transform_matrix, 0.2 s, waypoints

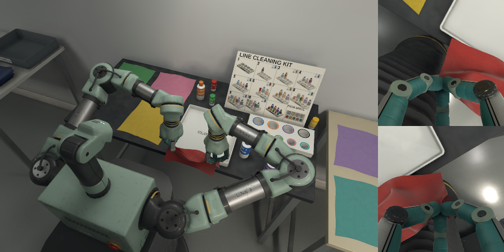R 355 -263 128, 0 -7 -100, -87 -50 3, 2, tips 0 -9 144, 7 4 144, -9 4 144. L 356 -69 129, 1 7 -100, 87 -50 -3, 1, tips 0 8 143, 6 -1 142, -11 -4 144. Base. Camera -173 -342 946, 61 22 -76, 35 -94 0
right matrix: 0.498 -0.867 0.002 0.355 -0.865 -0.497 -0.067 -0.263 0.059 0.031 -0.998 0.128; gripper: 0.002; thumb: 0.000 -0.009 0.144; index: 0.007 0.004 0.144; middle: -0.009 0.004 0.144
left matrix: 0.499 0.867 0.006 0.356 0.864 -0.498 0.073 -0.069 0.067 -0.031 -0.997 0.129; gripper: 0.001; thumb: 0.000 0.008 0.143; index: 0.006 -0.001 0.142; middle: -0.011 -0.004 0.144
base: 0.000 0.000 0.000

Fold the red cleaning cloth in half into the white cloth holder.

right matrix: 0.500 -0.866 -0.003 0.349 -0.864 -0.498 -0.066 -0.263 0.056 0.035 -0.998 0.107; gripper: 0.000; thumb: 0.000 0.001 0.138; index: -0.006 -0.004 0.135; middle: 0.005 -0.003 0.135
left matrix: 0.499 0.867 -0.001 0.351 0.864 -0.498 0.074 -0.069 0.064 -0.037 -0.997 0.108; gripper: 0.020; thumb: 0.000 -0.011 0.130; index: -0.018 0.011 0.122; middle: 0.019 0.010 0.122
